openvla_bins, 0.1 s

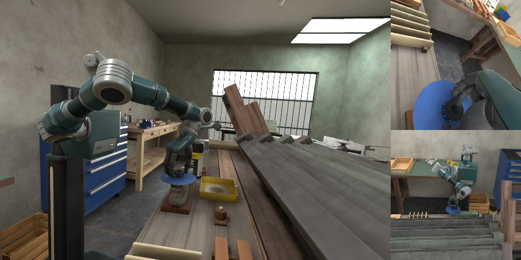R -58 146 617, -7 99 11, -73 3 -69, 46, tips 15 16 124, 23 77 125, 6 77 125, -10 40 63, -21 39 57. Base. Camera 354, 7 -99 -11

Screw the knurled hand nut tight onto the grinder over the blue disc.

128 128 128 132 85 123 123 128 128 128 128 128 128 128 128 128 128 128 129 128 128 129 128 128 128
